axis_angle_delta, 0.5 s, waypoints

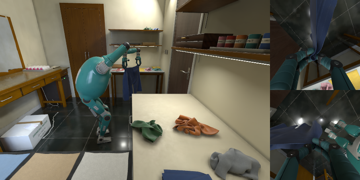R 395 102 1021, 1 1 -100, -82 -57 -1, 0, tips 0 -7 147, 12 1 146, -12 5 147. L 676 300 1016, 8 8 -99, -57 82 2, 0, tips 0 5 146, 12 -9 146, -12 -8 148. Base. Camera -57 -1557 1347, 32 88 -36, 94 -34 1

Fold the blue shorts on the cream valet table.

right position: 2.0 -4.4 -0.3; rotation: -0.14 -0.03 0.99 9.0; gripper: 0.0; thumb: 0.0 3.1 -2.0; index: 0.0 -2.1 -1.3; middle: 0.0 -2.2 -1.3
left position: -2.1 -0.6 -0.3; rotation: -0.06 -0.07 1.00 8.7; thumb: 0.0 -2.9 -2.0; index: 0.0 2.2 -1.1; middle: 0.0 2.6 -1.4
base: 0.0 0.0 0.0
